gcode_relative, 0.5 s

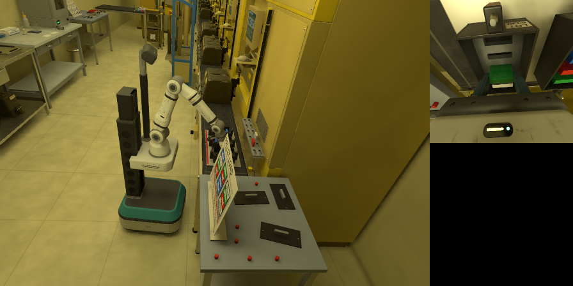R 546 -79 27, 37 4 -93, -10 99 0, 50. Base. Camera 417 -1481 1048, 2 83 -56, 99 4 10

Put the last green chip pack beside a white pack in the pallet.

G91 G1 X0.2 Y0.2 Z-7.7 A0.0 B0.0 C0.0 S41.5
